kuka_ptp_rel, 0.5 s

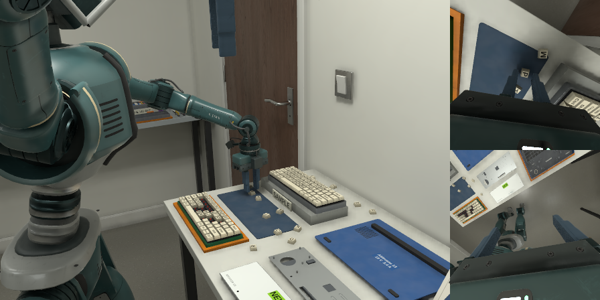R joints 161 49 -121 101 -43 109 -133, 330 -254 552, 0 0 -100, 0 -100 0, 110. L joints 51 61 -73 77 -104 69 -46, 458 431 29, 0 0 -100, 89 46 0, 28. Torso joints 473. Base. Camera 276 -852 599, 8 94 -32, 99 -10 -6

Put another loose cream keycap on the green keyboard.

L: PTP_REL {A1 -0.98, A2 -1.32, A3 -0.31, A4 -2.13, A5 -0.28, A6 -1.53, A7 -0.69}
